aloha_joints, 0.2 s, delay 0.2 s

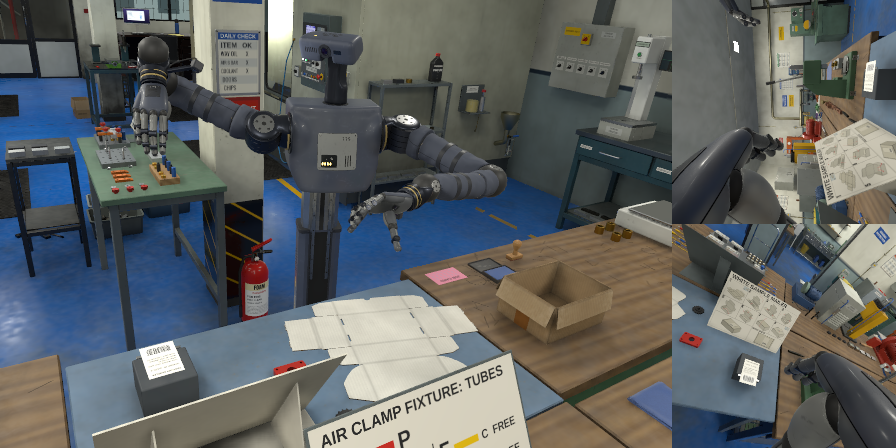R joints 44 119 -18 106 116 -74 6, 367 -487 503, 0 0 -100, 100 0 0, 96, tips 15 -12 123, 21 106 124, 4 106 125, -13 107 122, -28 104 102. L joints 74 39 -75 105 52 -18 -26, 620 -14 359, 81 -33 -48, 14 91 -39, 96, tips 15 12 123, 21 -106 124, 4 -106 125, -13 -107 122, -28 -104 102. Torso joints 814. Base. Camera 1613 -344 851, -89 21 -41, 20 98 6
[1.287, 0.673, -1.303, 1.825, 0.914, -0.320, -0.456, 1.00, 0.015, 0.012, 0.123, 0.021, -0.106, 0.124, 0.004, -0.106, 0.125, -0.013, -0.107, 0.122, -0.028, -0.104, 0.102, 0.776, 2.068, -0.310, 1.854, 2.017, -1.299, 0.111, 1.00, 0.015, -0.012, 0.123, 0.021, 0.106, 0.124, 0.004, 0.106, 0.125, -0.013, 0.107, 0.122, -0.028, 0.104, 0.102, 0.814, 0.000, 0.000, 0.000]

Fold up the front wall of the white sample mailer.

[1.159, 0.745, -1.240, 1.851, 1.172, -0.693, -0.283, 1.00, 0.015, 0.012, 0.123, 0.021, -0.106, 0.124, 0.004, -0.106, 0.125, -0.013, -0.107, 0.122, -0.028, -0.104, 0.102, 0.776, 2.068, -0.310, 1.855, 2.017, -1.299, 0.111, 1.00, 0.015, -0.012, 0.123, 0.021, 0.106, 0.124, 0.004, 0.106, 0.125, -0.013, 0.107, 0.122, -0.028, 0.104, 0.102, 0.814, 0.000, 0.000, 0.000]
